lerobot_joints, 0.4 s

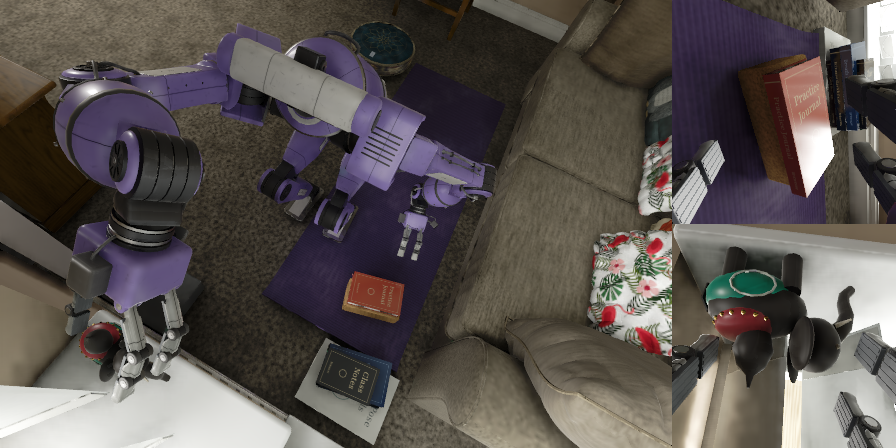R joints 161 45 -68 76 -111 96 -113, 815 52 955, 71 2 -71, 6 99 10, 104. L joints -2 51 -60 81 -92 -79 71, 81 407 179, 80 21 -56, 54 15 83, 104. Torso joints 8. Camera 764 274 1446, -45 -12 -88, -47 87 13
{"right_j1.pos": 160.7, "right_j2.pos": 45.1, "right_j3.pos": -67.5, "right_j4.pos": 75.9, "right_j5.pos": -111.4, "right_j6.pos": 95.6, "right_j7.pos": -113.4, "right_grip.pos": 81, "left_j1.pos": -2.1, "left_j2.pos": 51.0, "left_j3.pos": -59.8, "left_j4.pos": 80.7, "left_j5.pos": -91.9, "left_j6.pos": -78.7, "left_j7.pos": 70.8, "left_grip.pos": 82, "t1.pos": 8.4}

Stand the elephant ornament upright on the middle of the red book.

{"right_j1.pos": 160.7, "right_j2.pos": 45.1, "right_j3.pos": -67.6, "right_j4.pos": 75.8, "right_j5.pos": -111.5, "right_j6.pos": 95.6, "right_j7.pos": -113.3, "right_grip.pos": 33, "left_j1.pos": -2.1, "left_j2.pos": 51.0, "left_j3.pos": -59.8, "left_j4.pos": 80.7, "left_j5.pos": -91.9, "left_j6.pos": -78.6, "left_j7.pos": 70.8, "left_grip.pos": 82, "t1.pos": 8.4}
